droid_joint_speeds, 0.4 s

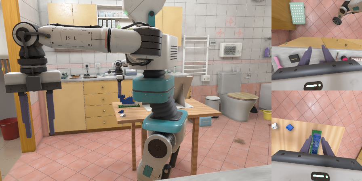R joints 76 63 -86 78 -95 81 -17, 495 -451 120, 0 -1 -100, 54 -84 0, 41. L joints 81 122 -78 96 95 -94 -71, 168 661 261, 0 0 -100, -71 -70 0, 46. Torso joints 386. Base. Camera -278 1032 475, 38 -90 -19, -92 -38 -1

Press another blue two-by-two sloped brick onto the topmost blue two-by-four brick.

[0.04, 0.01, 0.02, 0.02, 0.01, 0.06, 0.00, 0.67, 0.00, 0.00, 0.00, 0.00, 0.00, 0.00, 0.00, 0.64, 0.001, 0.000, 0.000, 0.000]
